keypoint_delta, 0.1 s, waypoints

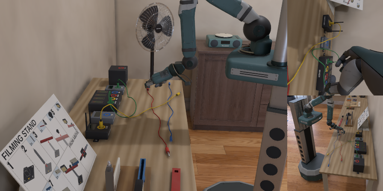R 43 552 1471, -42 71 57, -85 -8 -52, 17, tips 17 25 106, 17 69 107, 7 44 74. Base. Camera 698, 0 38 93, 100 -1 0

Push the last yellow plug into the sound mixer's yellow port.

R511499529513503501518505510t500500500i500500500m500500499 B500500501
